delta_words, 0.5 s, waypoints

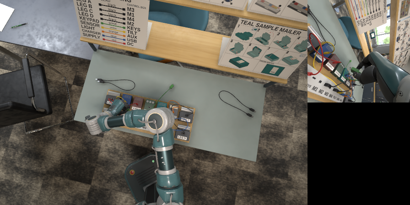R -154 1052 138, 57 82 -6, 20 -7 98, 0, tips 19 36 124, 16 57 125, 6 45 62, -10 43 55, -22 42 51. Base. Camera 2155, -1 99 16, 100 1 0

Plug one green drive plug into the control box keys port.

R left 22 down 117 near 42 tipnear 2 tipright 12 close 1t501527489i504475488m500500500r500500500l500500500 B500500500
